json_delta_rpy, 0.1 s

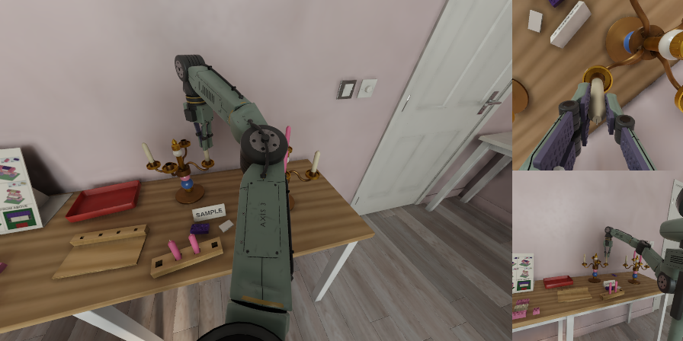R 852 43 261, 0 2 -100, 69 72 1, 16. Base. Camera 241 -19 562, 79 -18 -59, -22 -98 0

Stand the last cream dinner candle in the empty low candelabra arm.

{"arm": {"position": {"x": 0.1, "y": 0.3, "z": -2.8}, "grip": 0.10}}
